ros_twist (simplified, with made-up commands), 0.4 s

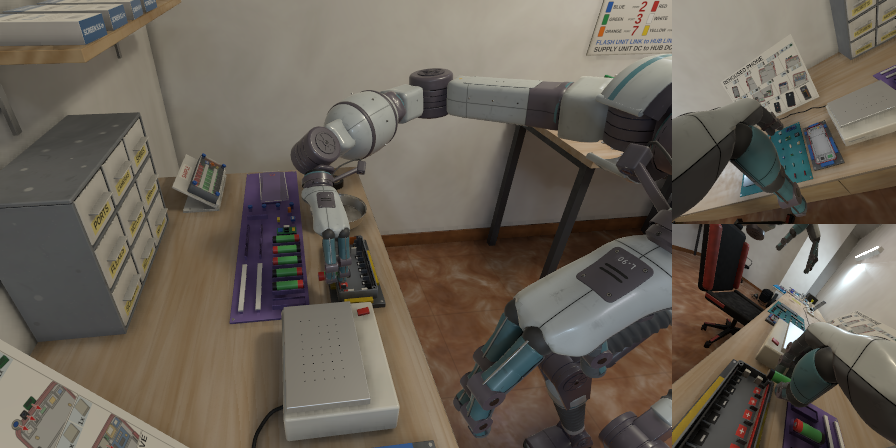R 728 -246 77, 6 25 -97, 18 95 26, 13, tips 21 41 153, 34 74 155, 9 75 155. L 665 189 271, 0 0 -100, -100 0 0, 119, tips 22 14 152, 30 -130 154, 6 -130 154. Base. Camera 925 361 621, -26 -79 -56, -95 31 0

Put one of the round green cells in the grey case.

right_twist: {linear: {x: -0.096, y: 0.005, z: -0.018}, angular: {x: 0.21, y: -0.04, z: 0.01}}
right_gripper: {position: 0.000}
right_thumb: {thumb_x: 0.000, thumb_y: 0.000, thumb_z: 0.000}
right_index: {index_x: 0.000, index_y: 0.000, index_z: 0.000}
right_middle: {middle_x: 0.000, middle_y: 0.000, middle_z: 0.000}
left_twist: {linear: {x: 0.000, y: 0.000, z: 0.000}, angular: {x: 0.00, y: 0.00, z: 0.00}}
left_gripper: {position: 0.119}
left_thumb: {thumb_x: 0.000, thumb_y: 0.000, thumb_z: 0.000}
left_index: {index_x: 0.000, index_y: 0.000, index_z: 0.000}
left_middle: {middle_x: 0.000, middle_y: 0.000, middle_z: 0.000}
cmd_vel: {linear: {x: 0.000, y: 0.000}, angular: {z: 0.000}}
